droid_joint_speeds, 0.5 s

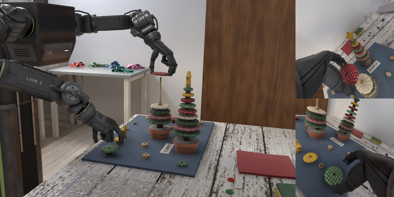R joints 49 73 -84 116 44 -28 59, 444 -232 61, -6 33 -94, 98 18 0, 66, tips 13 1 105, 20 79 106, 5 79 105, -9 34 56, -18 33 50. L joints 94 26 -93 100 62 -70 73, 553 -2 259, -5 -9 -99, -98 17 4, 58, tips 13 -4 104, 20 -74 105, 5 -75 105, -9 -35 47, -18 -35 43. Torso joints 746. Base. Camera 843 -1085 409, -29 93 -22, 95 30 1

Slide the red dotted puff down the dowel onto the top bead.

[0.00, 0.00, 0.00, 0.00, 0.00, 0.00, 0.00, 0.19, 0.000, 0.000, 0.000, 0.000, 0.000, 0.000, 0.000, 0.000, 0.000, 0.000, 0.000, 0.000, 0.000, 0.000, 0.000, -0.04, -0.01, -0.02, 0.00, -0.05, 0.02, 0.02, 0.47, 0.000, 0.000, 0.000, 0.000, 0.000, 0.000, 0.000, 0.000, 0.000, 0.000, 0.000, 0.000, 0.000, 0.000, 0.000, 0.000, 0.000, 0.000, 0.000]
